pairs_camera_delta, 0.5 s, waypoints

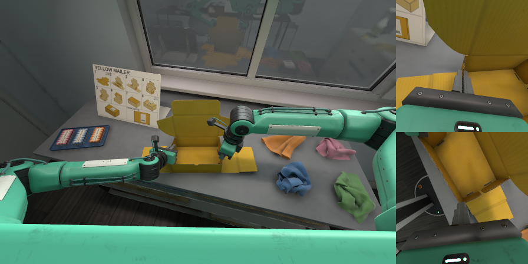R 99 99 622, -16 64 75, 37 -67 65, 0. L -125 72 742, 25 -29 93, 96 18 -20, 2. Base. Head 1 50. Camera 677, 0 -64 -77

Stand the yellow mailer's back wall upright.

R: position x=+111 y=-24 z=+17 rotation rx=-10.4 ry=+9.8 rz=+36.6 | L: position x=-7 y=+5 z=+5 rotation rx=-0.1 ry=+5.2 rz=-4.5 grip=-2 | base forward=+0 left=+0 turn_left=+0.0
